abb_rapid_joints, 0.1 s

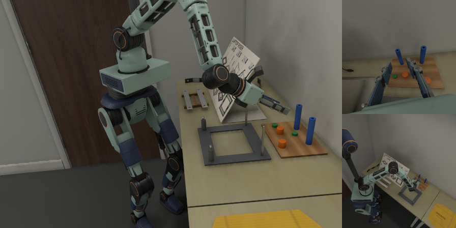R joints -14 53 -20 99 102 61 40, 646 193 121, 39 74 -55, 88 -47 0, 50. Torso joints 383. Base. Camera 1054 -613 566, -70 55 -46, 66 75 -11
MoveAbsJ [-13.7,52.7,-20.2,99.1,102.5,60.7,39.5], vmax, fine, tool0;
g_MoveTo 50.2;
Set_torso [383.2];
Set_base [0.0,0.0,0.0];

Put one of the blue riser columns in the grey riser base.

MoveAbsJ [-14.3,55.8,-18.5,95.5,104.6,59.3,39.3], vmax, fine, tool0;
Set_base [-0.2,0.0,0.0];
